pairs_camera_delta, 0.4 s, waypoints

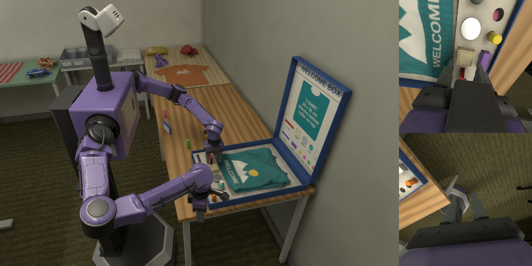R 5 311 1015, 1 81 59, -10 59 -80, 30. L 75 145 1418, 1 81 59, -97 15 -19, 53. Base. Camera 1056, 0 -80 -59

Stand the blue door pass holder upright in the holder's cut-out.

R: position x=+0 y=+0 z=+0 | L: position x=-31 y=-41 z=+21 rotation rx=+0.2 ry=-1.9 rz=-0.8 grip=-3 | base forward=+0 left=+0 turn_left=+0.0
